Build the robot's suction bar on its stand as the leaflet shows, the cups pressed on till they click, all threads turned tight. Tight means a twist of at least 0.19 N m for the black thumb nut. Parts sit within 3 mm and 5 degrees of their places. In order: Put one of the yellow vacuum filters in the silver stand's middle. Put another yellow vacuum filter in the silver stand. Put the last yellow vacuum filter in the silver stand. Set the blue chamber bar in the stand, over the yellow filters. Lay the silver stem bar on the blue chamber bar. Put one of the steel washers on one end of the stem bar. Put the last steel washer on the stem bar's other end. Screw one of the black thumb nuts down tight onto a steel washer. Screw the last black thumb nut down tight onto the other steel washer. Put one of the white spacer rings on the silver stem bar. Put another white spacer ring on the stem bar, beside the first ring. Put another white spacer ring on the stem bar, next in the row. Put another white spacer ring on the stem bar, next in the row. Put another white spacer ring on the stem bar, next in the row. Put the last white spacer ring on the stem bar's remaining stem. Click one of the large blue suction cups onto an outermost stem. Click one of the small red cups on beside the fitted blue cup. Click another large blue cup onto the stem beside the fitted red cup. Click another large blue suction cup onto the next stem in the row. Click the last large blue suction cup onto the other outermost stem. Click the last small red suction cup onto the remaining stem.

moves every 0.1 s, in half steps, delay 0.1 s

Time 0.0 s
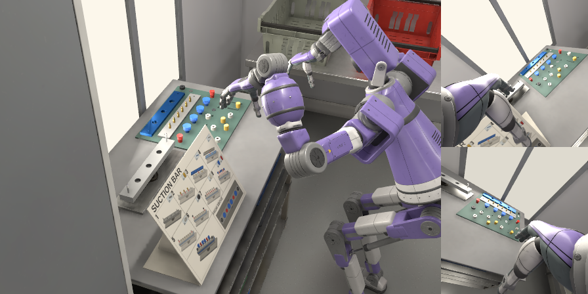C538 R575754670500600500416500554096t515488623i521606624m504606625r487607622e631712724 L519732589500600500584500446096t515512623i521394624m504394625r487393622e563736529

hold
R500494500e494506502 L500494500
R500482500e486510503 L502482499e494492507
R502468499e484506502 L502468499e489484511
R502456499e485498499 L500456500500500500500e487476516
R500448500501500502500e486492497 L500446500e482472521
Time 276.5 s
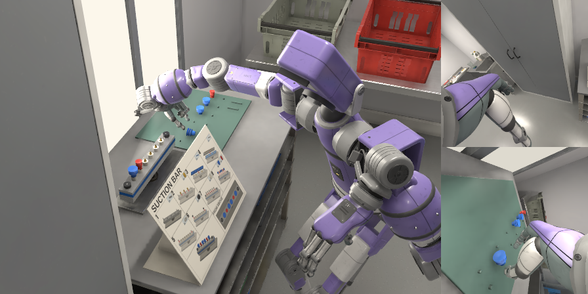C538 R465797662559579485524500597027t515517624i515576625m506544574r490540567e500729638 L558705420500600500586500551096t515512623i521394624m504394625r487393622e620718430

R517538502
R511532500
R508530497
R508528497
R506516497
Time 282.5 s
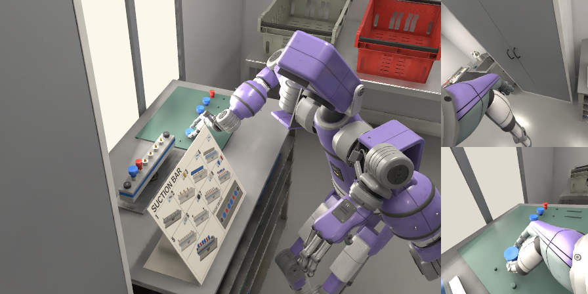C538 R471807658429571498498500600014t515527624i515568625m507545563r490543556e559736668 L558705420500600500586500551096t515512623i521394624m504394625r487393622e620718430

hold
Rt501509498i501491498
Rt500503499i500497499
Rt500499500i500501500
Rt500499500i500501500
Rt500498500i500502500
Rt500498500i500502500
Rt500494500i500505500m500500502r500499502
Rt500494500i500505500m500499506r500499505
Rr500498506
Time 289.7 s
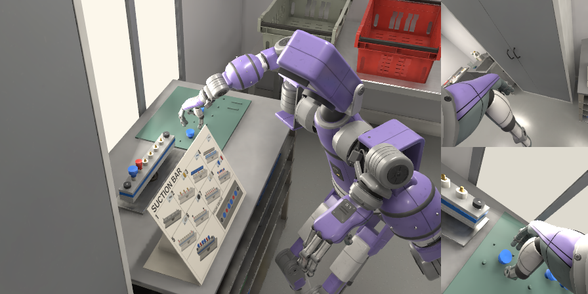C538 R473798659500600500408500538046t515516624i523577625m506577625r490540566e564724669 L558705420500600500586500551096t515512623i521394624m504394625r487393622e620718430

R500506500
hold
hold
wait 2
R493512499
R487526496t500503500i500497500m500497500
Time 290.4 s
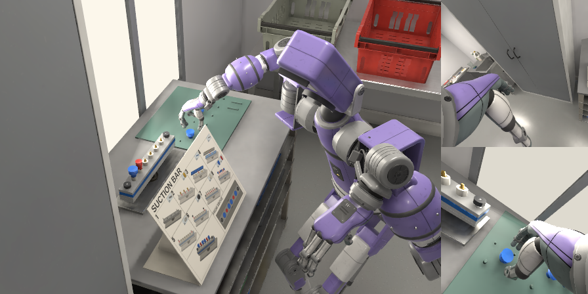C538 R473799659500600500408500539046t515516624i523577625m506577625r490540566e564724669 L558705420500600500586500551096t515512623i521394624m504394625r487393622e620718430

R490532496t500505500i500495500m500495500
R496530499t500505500i500495500
R500518500t500505500i500495500m500495500
Rt500504500i500495500m500495500
Rt500504500i500495500m500495500
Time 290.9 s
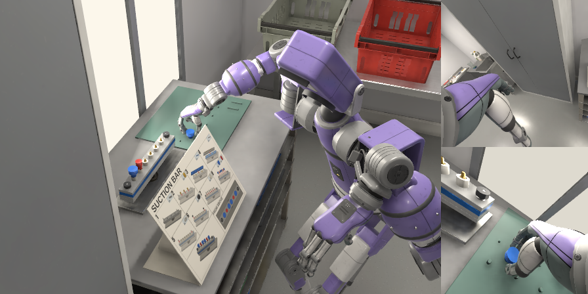C538 R471806658500600500408500539034t515522625i523571625m506571625r490540566e560726669 L558705420500600500586500551096t515512623i521394624m504394625r487393622e620718430

R500500500t500504500i500495500m500495500
Rt500505500i500495500m500495500
Rt500500499i500499500m500498500
Rt501509498i500496499m500497499r500500499
Rt501518495i499492497m500493497r500500497
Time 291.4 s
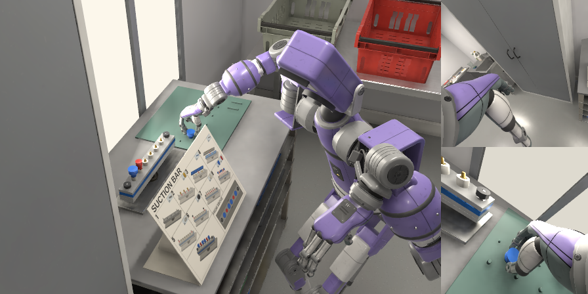C538 R471806658500600500408500539027t515524624i524566626m506566626r490540566e560726669 L558705420500600500586500551096t515512623i521394624m504394625r487393622e620718430

Rt502524493i499489497m500490496
Ri498489497m500490496r500500497
R500496500i498488497m500489496r500500497
R500480500
R500456500r500500497
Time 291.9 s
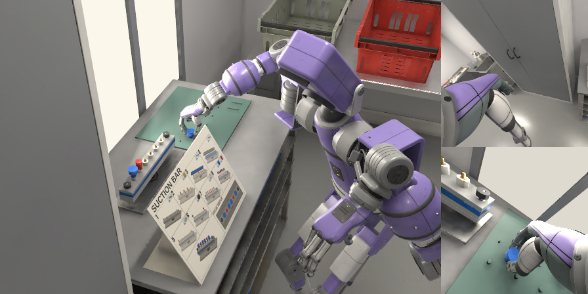C538 R471805658500600500408500539024t515527624i524566626m506565625r490540561e560726669 L558705420500600500586500551096t515512623i521394624m504394625r487393622e620718430

R500428500e521484501
R498408496t503522493r500501497
R491400483
R481402464499498499500
R468424441i498488496r500501498e462496500
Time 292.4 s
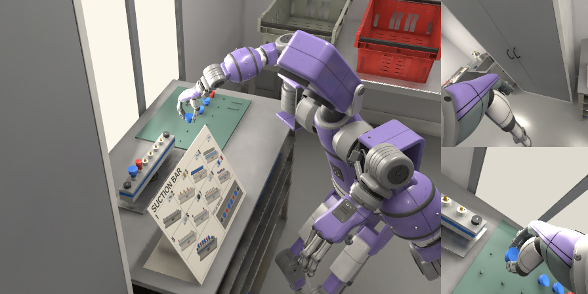C538 R470784656499600500408499538024t515527624i524566626m506565625r490541558e564721669 L558705420500600500586500551096t515512623i521394624m504394625r487393622e620718430

R455446418500498500500
R446468405500498500500
R448486400501498499500
R448490400500498500500
R445490398500496500500
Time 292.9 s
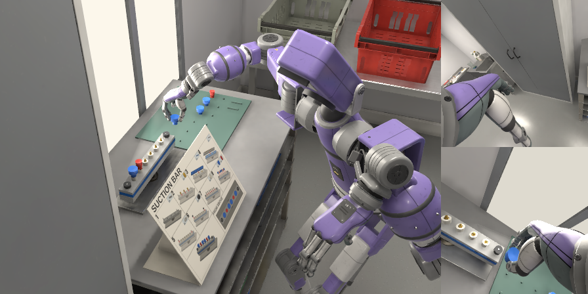C538 R458773633500600500407500537024t515527624i524565625m506565625r490542556e546720667 L558705420500600500586500551096t515512623i521394624m504394625r487393622e620718430

R448490403
R446490399
R446490399499498501500
R446494399
R452508410
